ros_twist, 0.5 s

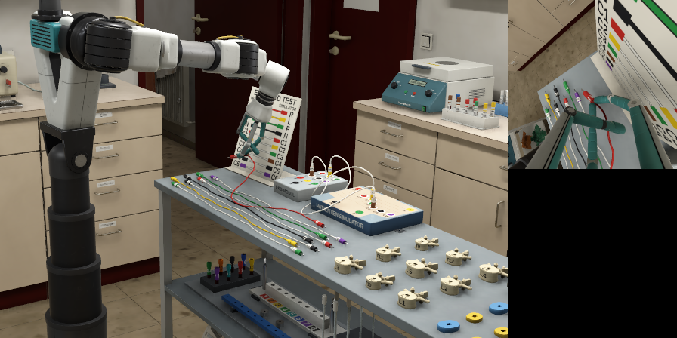R 651 125 84, -16 40 -90, 40 -81 -43, 34, tips 0 53 154, 8 6 198, -6 4 196. Base. Camera -838 -1829 763, 60 75 -28, 79 -62 2

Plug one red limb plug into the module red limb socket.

twist: {linear: {x: 0.053, y: -0.132, z: 0.094}, angular: {x: -0.79, y: -0.59, z: 0.41}}
gripper: {position: 0.031}
thumb: {thumb_x: 0.000, thumb_y: 0.000, thumb_z: 0.000}
index: {index_x: 0.000, index_y: 0.000, index_z: 0.000}
middle: {middle_x: 0.000, middle_y: 0.000, middle_z: 0.000}
cmd_vel: {linear: {x: 0.000, y: 0.000}, angular: {z: 0.000}}
